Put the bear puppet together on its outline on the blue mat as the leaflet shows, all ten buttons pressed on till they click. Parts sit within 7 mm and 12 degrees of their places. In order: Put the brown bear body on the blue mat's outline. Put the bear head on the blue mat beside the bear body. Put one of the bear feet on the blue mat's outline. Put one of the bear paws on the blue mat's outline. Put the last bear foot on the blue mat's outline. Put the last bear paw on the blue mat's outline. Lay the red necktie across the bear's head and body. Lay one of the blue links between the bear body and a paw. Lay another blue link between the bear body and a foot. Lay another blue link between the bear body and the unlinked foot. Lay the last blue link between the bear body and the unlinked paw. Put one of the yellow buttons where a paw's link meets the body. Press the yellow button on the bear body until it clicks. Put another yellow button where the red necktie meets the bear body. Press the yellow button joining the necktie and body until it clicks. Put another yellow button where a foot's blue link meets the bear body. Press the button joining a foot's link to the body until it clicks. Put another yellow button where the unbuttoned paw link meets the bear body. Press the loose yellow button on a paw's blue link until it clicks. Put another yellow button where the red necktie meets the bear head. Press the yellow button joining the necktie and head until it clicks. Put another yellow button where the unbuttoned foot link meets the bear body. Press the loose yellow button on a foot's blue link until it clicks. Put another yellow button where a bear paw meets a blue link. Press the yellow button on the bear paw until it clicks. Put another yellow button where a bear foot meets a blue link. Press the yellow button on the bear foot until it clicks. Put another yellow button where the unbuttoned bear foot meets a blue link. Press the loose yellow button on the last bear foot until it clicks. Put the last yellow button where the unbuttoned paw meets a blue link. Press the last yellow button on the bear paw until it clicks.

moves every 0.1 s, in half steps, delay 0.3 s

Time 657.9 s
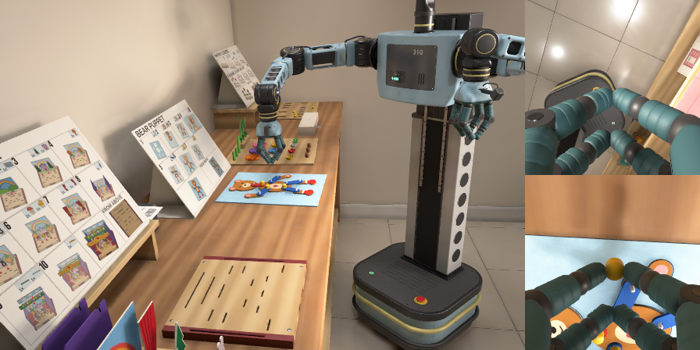C521 R499625599501600498599498486011t519488631i519515632m481507630r481494630e526553673 L626586515500600500402500480000t519506630i519493630m481492630r481505631e701548521

R495506456
R497502476 Lm500503499
hold
hold
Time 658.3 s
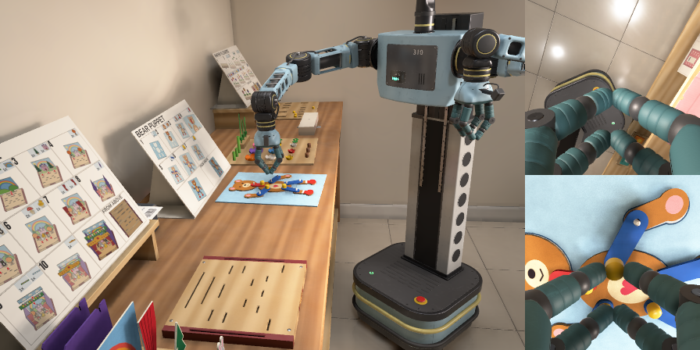C521 R497627582501600498600499494011t519488631i519515632m481507630r481494630e530556652 L627586515500600500402500480000t519506630i519493630m481492630r481505631e701548521

hold
hold
hold
hold
R500498504
